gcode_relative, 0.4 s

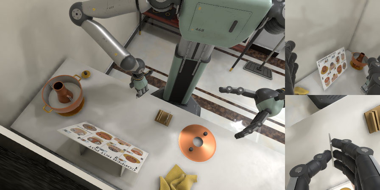R 253 -275 145, 5 8 -100, 57 81 9, 0, tips 0 -9 145, 23 6 147, 0 7 146, -23 7 146. L 497 72 614, 43 -88 -18, -88 -45 13, 126, tips 0 76 145, 23 -74 147, 0 -74 147, -23 -74 147. Base. Camera 805 -170 1210, -45 -7 -89, -22 98 3

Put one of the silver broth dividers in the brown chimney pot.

T1 G91 G1 X-42.4 Y-79.7 Z20.8 A0.0 B0.0 C-11.6 S0.0
T2 G91 G1 X0.0 Y-0.4 Z0.0
